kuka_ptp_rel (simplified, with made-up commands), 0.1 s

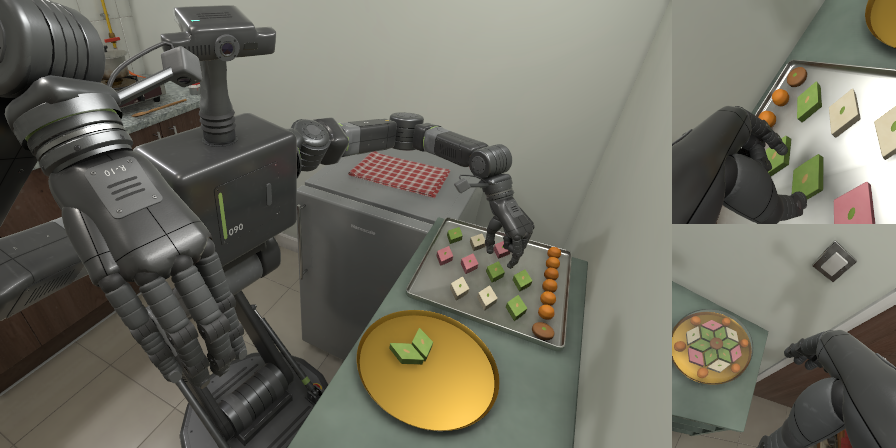R joints 121 55 -60 94 -94 113 -144, 423 -320 399, 0 0 -100, 100 0 0, 96, tips 15 -12 123, 21 106 124, 4 106 125, -13 107 122, -28 104 102. L joints 64 77 -56 102 82 -60 5, 489 395 62, 0 0 -100, -95 31 0, 28, tips 15 -17 125, 15 -77 126, 6 -43 74, -10 -40 66, -21 -39 60. Torso joints 277. Base. Camera 669 -420 655, -53 63 -57, 76 66 2

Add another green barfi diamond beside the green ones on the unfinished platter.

L: PTP_REL {A1 -0.75, A2 0.19, A3 -0.29, A4 0.08, A5 -0.22, A6 1.00, A7 -0.04}
